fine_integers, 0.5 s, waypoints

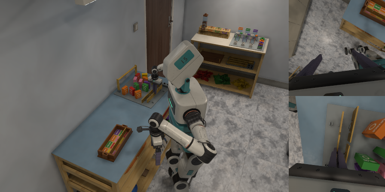R 151 -596 50, 0 0 -100, 76 -66 0, 4. L 330 399 376, 0 0 -100, 0 -100 0, 128. Base. Camera 498 1281 1481, -10 -79 -61, -99 15 -2
15081,-59607,4975,28584,13036,-4,409,33001,39944,37637,31410,13,-1,12800,0,0,0

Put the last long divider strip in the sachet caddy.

18636,-56091,12975,28575,13020,15,605,32959,39922,37680,31406,13,1,12800,-1,2,3
